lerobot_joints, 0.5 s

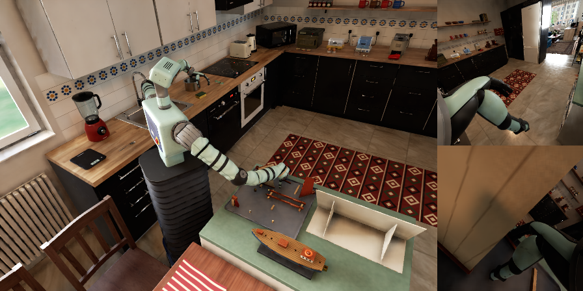R joints 28 41 -28 58 86 -50 -24, 527 -351 21, 0 0 -100, 86 50 0, 72, tips 13 -3 105, 20 82 106, 5 81 105. L joints -2 87 22 103 134 -77 45, 403 402 436, 0 -57 -82, -100 0 0, 62, tips 13 -2 105, 20 -77 106, 5 -77 106. Torso joints 411. Base. Camera -304 -1223 1164, 35 73 -58, 88 -48 -7
{"right_j1.pos": 28.3, "right_j2.pos": 40.6, "right_j3.pos": -28.0, "right_j4.pos": 57.7, "right_j5.pos": 86.0, "right_j6.pos": -50.2, "right_j7.pos": -24.2, "right_grip.pos": 89, "right_thumb_x.pos": 12.6, "right_thumb_y.pos": -2.6, "right_thumb_z.pos": 104.6, "right_index_x.pos": 19.7, "right_index_y.pos": 81.9, "right_index_z.pos": 105.6, "right_middle_x.pos": 5.3, "right_middle_y.pos": 81.5, "right_middle_z.pos": 105.4, "left_j1.pos": -1.6, "left_j2.pos": 86.6, "left_j3.pos": 21.9, "left_j4.pos": 103.3, "left_j5.pos": 133.5, "left_j6.pos": -77.0, "left_j7.pos": 44.9, "left_grip.pos": 77, "left_thumb_x.pos": 12.9, "left_thumb_y.pos": -2.0, "left_thumb_z.pos": 104.6, "left_index_x.pos": 19.6, "left_index_y.pos": -76.9, "left_index_z.pos": 105.7, "left_middle_x.pos": 5.1, "left_middle_y.pos": -76.8, "left_middle_z.pos": 105.5, "t1.pos": 411.0, "forward.pos": 0.0, "left.pos": 0.0, "turn_left.pos": 0.0}

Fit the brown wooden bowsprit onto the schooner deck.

{"right_j1.pos": 27.3, "right_j2.pos": 41.3, "right_j3.pos": -27.8, "right_j4.pos": 59.1, "right_j5.pos": 86.0, "right_j6.pos": -50.2, "right_j7.pos": -23.8, "right_grip.pos": 89, "right_thumb_x.pos": 12.7, "right_thumb_y.pos": -3.5, "right_thumb_z.pos": 104.4, "right_index_x.pos": 19.8, "right_index_y.pos": 82.7, "right_index_z.pos": 105.0, "right_middle_x.pos": 5.3, "right_middle_y.pos": 82.4, "right_middle_z.pos": 105.4, "left_j1.pos": -1.5, "left_j2.pos": 86.7, "left_j3.pos": 21.9, "left_j4.pos": 103.3, "left_j5.pos": 133.5, "left_j6.pos": -77.0, "left_j7.pos": 44.9, "left_grip.pos": 78, "left_thumb_x.pos": 13.0, "left_thumb_y.pos": -1.5, "left_thumb_z.pos": 105.0, "left_index_x.pos": 19.5, "left_index_y.pos": -77.0, "left_index_z.pos": 105.7, "left_middle_x.pos": 5.0, "left_middle_y.pos": -76.9, "left_middle_z.pos": 105.5, "t1.pos": 411.0, "forward.pos": 0.0, "left.pos": 0.0, "turn_left.pos": 0.0}
